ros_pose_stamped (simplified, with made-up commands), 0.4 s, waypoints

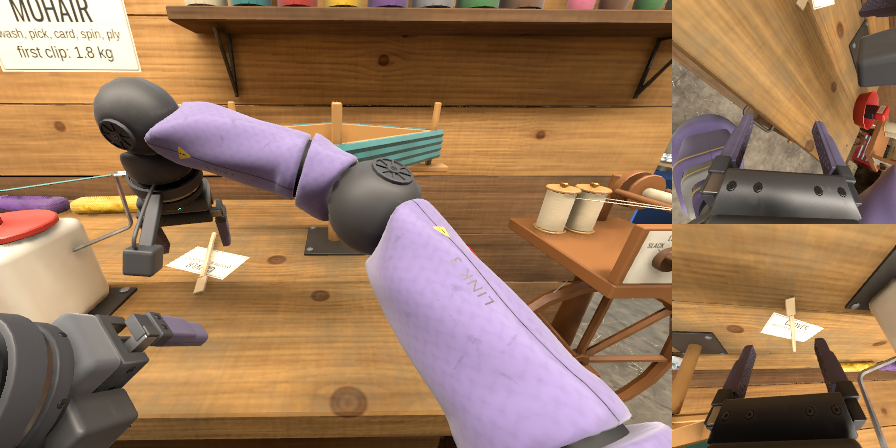R 516 -169 96, 37 -21 -91, 49 87 0, 68. L 353 -72 73, 38 -56 -74, -15 -82 54, 68. Head -46 24. Camera 146 -67 271, 63 -65 -41, -72 -70 0
right_pose: {position: {x: 0.5158, y: -0.1694, z: 0.0960}, orientation: {x: 0.250, y: 0.944, z: -0.056, w: 0.210}}
right_gripper: {position: 0.0680}
left_pose: {position: {x: 0.3533, y: -0.0715, z: 0.0735}, orientation: {x: 0.932, y: -0.015, z: 0.209, w: 0.296}}
left_gripper: {position: 0.0680}
head: {pan: -0.799, tilt: 0.421}

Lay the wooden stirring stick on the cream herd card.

finished: true
